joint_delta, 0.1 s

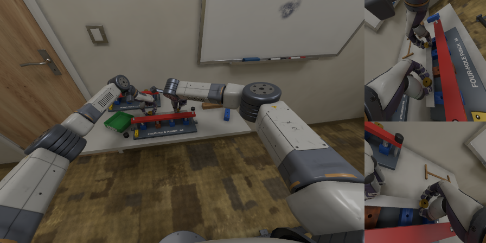R joints 90 14 -100 67 57 -74 84, 715 -76 56, 0 0 -100, 92 -39 0, 24, tips 15 27 125, 24 66 126, 6 66 126, -10 40 66, -21 39 60. L joints 75 15 -60 44 88 -71 -48, 716 83 56, 0 0 -100, -36 93 0, 26, tips 15 -26 124, 23 -67 125, 6 -67 125, -10 -40 66, -21 -39 59. Torso joints 558. Base. Head -9 44. Camera 132 -13 518, 71 -12 -69, -16 -99 0

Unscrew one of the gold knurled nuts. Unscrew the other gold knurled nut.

R504482494480507472539483t501512497i499494498m500494498r500500499l500501498 L512479507450519470425496t500501500i500504500m500503500r500500500l500500500 T499 B500500500
